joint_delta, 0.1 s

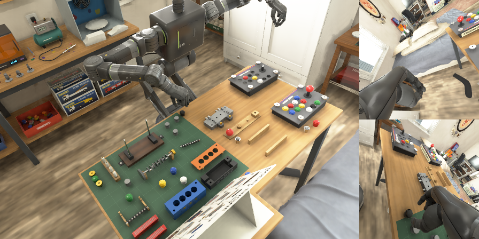R joints 92 89 -83 125 97 -54 -12, 395 -307 874, 0 0 -100, 70 71 0, 21, tips 15 22 125, 15 73 125, 6 43 74, -10 41 66, -21 39 60. L joints 141 101 -101 125 77 -91 38, 368 462 993, 1 0 -100, -95 -30 0, 0, tips 12 -44 121, 24 -48 125, 7 -54 126, -10 -42 61, -22 -40 55. Torso joints 195. Base. Camera 1192 -866 1735, -59 40 -70, 63 77 -10

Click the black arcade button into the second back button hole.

R497500498501498503500499t500500500i500500500m500500500r500500500l500500500 L500500500500500500500501t501501500i500501500m500503498l501500499 B500500500
